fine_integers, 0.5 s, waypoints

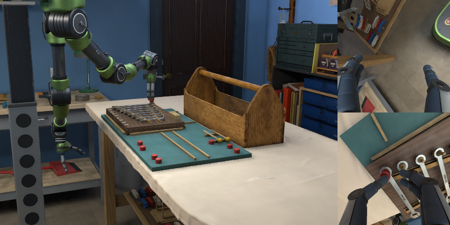R 589 248 1070, -2 -4 -100, -41 -91 4, 24, tips 0 -20 145, 12 20 146, -12 21 146. L 161 451 664, 54 2 -84, -74 -47 -49, 126, tips 0 75 145, 12 -74 147, -12 -74 147. Base. Camera -151 -1919 1528, 35 91 -23, 93 -36 0
58884,24751,106963,30342,-6467,-117,2372,0,-2034,14458,1151,2046,14631,-1152,2051,14644,16063,45142,66430,-23598,14108,-6750,12610,0,7518,14543,1151,-7409,14653,-1152,-7408,14653,0,0,0

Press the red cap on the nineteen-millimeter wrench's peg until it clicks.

58763,24564,107000,30228,-6440,-208,2736,0,-2334,14636,1151,2021,14622,-1152,2063,14639,16084,45149,66414,-23608,14113,-6741,12610,0,7519,14542,1152,-7410,14652,-1151,-7410,14652,-9,0,2
